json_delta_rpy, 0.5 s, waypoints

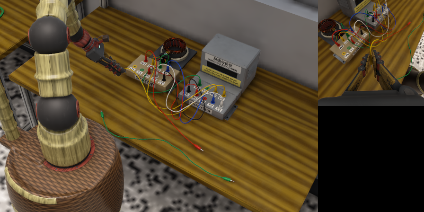R 588 213 173, 37 -53 -77, -81 -59 2, 10. Base. Camera -552 -735 1511, 57 37 -73, 55 -84 1

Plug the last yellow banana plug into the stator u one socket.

{"arm": {"position": {"x": 112.6, "y": 34.2, "z": 12.1}, "rotation": {"roll": -25.8, "pitch": -18.7, "yaw": 25.6}, "grip": 0.00}, "base": {"forward": -0.1, "left": 0.0, "turn_left": 0.0}}
